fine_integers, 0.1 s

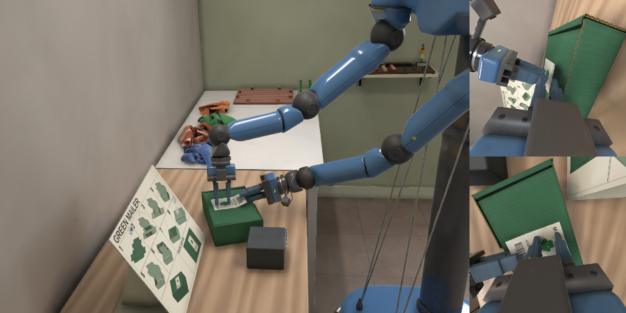R 707 -224 90, 10 25 -96, 94 -34 1, 29. L 632 -219 92, 92 -31 -24, -23 5 -97, 13. Base. Camera 1199 1130 871, -34 -85 -39, -92 39 -4
70664,-22432,9045,-24336,-17032,-3416,2884,63180,-21851,9217,-12069,16345,-13044,1326,0,0,0

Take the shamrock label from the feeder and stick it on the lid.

70583,-22426,8339,-24295,-16998,-3363,2901,63009,-21793,9343,-12088,16360,-13032,1329,13,-12,-1
